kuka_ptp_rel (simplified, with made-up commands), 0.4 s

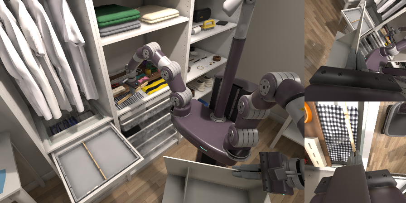R joints 82 30 18 89 -1 38 86, 118 -635 150, 0 -9 -100, -22 97 -8, 5. L joints 50 -3 18 89 -139 -104 -90, 328 285 461, 23 -72 -65, -70 -59 40, 7. Torso joints 800. Base. Camera 685 348 959, -48 -62 -63, -77 63 -4

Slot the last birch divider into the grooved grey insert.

R: PTP_REL {A1 -8.58, A2 -15.88, A3 7.22, A4 20.28, A5 -1.11, A6 -10.63, A7 -6.98}
R: GRIP(0.0)
L: GRIP(0.0)
